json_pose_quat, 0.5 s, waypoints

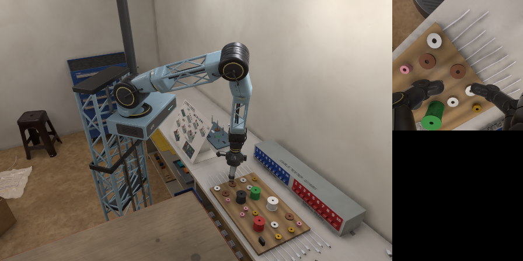R 524 177 93, -2 0 -100, -8 100 1, 48, tips 0 -37 158, 30 125 157, 0 34 160, -30 125 157. Base. Camera 758 -1016 1156, -30 79 -53, 94 34 -2
{"arm": {"position": [0.524, 0.177, 0.093], "rotation": [0.008, 0.040, -0.999, -0.002], "gripper": 0.048, "thumb": [0.000, -0.037, 0.158], "index": [0.030, 0.125, 0.157], "middle": [0.000, 0.034, 0.160], "ring": [-0.030, 0.125, 0.157]}, "base": [0.000, 0.000, 0.000]}

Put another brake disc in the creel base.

{"arm": {"position": [0.525, 0.180, 0.027], "rotation": [0.004, 0.040, -0.999, 0.000], "index": [0.030, 0.124, 0.157], "middle": [0.000, 0.035, 0.160]}}
